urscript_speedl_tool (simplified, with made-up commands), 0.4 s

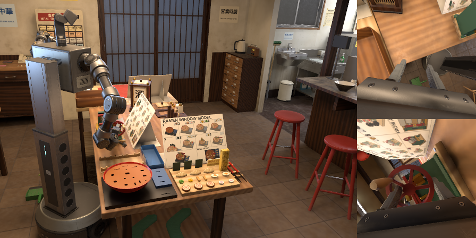R -383 827 1763, -4 8 100, -33 94 -9, 78. L -746 657 2354, 40 91 -11, -25 0 -97, 53. Base. Camera 941, 2 38 93, 100 -4 0

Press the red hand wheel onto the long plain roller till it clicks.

right: speedl(in_tool([-0.002, 0.000, 0.011, 0.01, 0.00, 0.01]), a=5)
right: rq_move(164)
left: speedl(in_tool([0.000, 0.000, 0.000, 0.00, 0.00, 0.00]), a=5)
left: rq_move(131)
set_base([0.000, 0.000, 0.000])
